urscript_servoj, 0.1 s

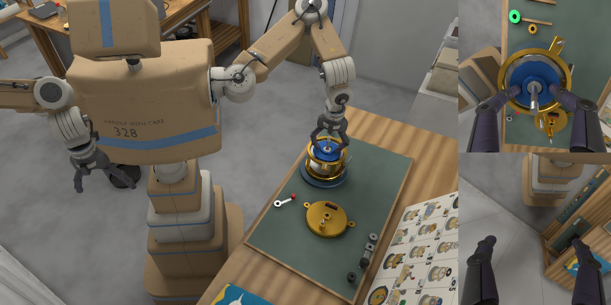R joints 134 13 -95 121 -70 38 114, 265 -101 286, 0 0 -100, 0 100 0, 126, tips 0 -74 146, 0 74 147. L joints 56 136 -79 129 -63 10 -27, 48 565 142, 0 0 -100, 41 91 0, 48, tips 0 33 146, 0 -32 146. Torso joints 485. Base. Camera 824 284 999, -68 -5 -74, 2 100 -8
servoj([2.3435, 0.2212, -1.6590, 2.1161, -1.2182, 0.6577, 1.9832]) # right
rq_move(0) # right
set_thumb([0.000, -0.074, 0.146]) # right
set_index([0.000, 0.074, 0.147]) # right
servoj([0.9833, 2.3748, -1.3813, 2.2559, -1.1018, 0.1706, -0.4633]) # left
rq_move(158) # left
set_thumb([0.000, 0.033, 0.146]) # left
set_index([0.000, -0.032, 0.146]) # left
set_torso([0.485])
set_base([0.000, 0.000, 0.0000])

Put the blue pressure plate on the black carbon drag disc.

servoj([0.9741, 2.3885, -1.3527, 2.2605, -1.1127, 0.1927, -0.4604]) # left
rq_move(156) # left
set_index([0.000, -0.032, 0.147]) # left
set_base([0.000, 0.000, 0.0001])
